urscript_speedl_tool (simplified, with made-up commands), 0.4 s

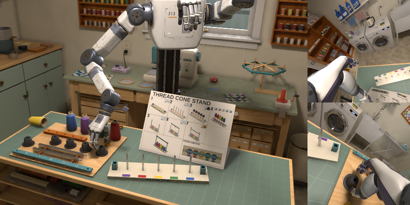R -235 777 1271, 0 100 -1, -51 -1 -86, 52, tips 15 13 125, 24 80 125, 6 81 125, -10 40 66, -21 39 60. L 120 206 1221, 0 100 0, -17 0 99, 96, tips 15 12 123, 21 -106 124, 4 -106 125, -13 -107 122, -28 -104 102. Base. Camera 840, 1 40 92, 100 -2 0

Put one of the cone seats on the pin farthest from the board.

right: speedl(in_tool([0.000, 0.000, 0.054, 0.00, 0.00, 0.00]), a=5)
right: rq_move(151)
right: set_thumb([0.000, 0.019, 0.000])
right: set_index([0.000, -0.019, 0.000])
right: set_middle([0.000, -0.018, 0.002])
right: set_ring([0.000, 0.000, 0.000])
right: set_little([0.000, 0.000, 0.000])
left: speedl(in_tool([0.000, 0.000, 0.000, 0.00, 0.00, 0.00]), a=5)
left: rq_move(0)
left: set_thumb([0.000, 0.000, 0.000])
left: set_index([0.000, 0.000, 0.000])
left: set_middle([0.000, 0.000, 0.000])
left: set_ring([0.000, 0.000, 0.000])
left: set_little([0.000, 0.000, 0.000])
set_base([0.000, 0.000, 0.000])
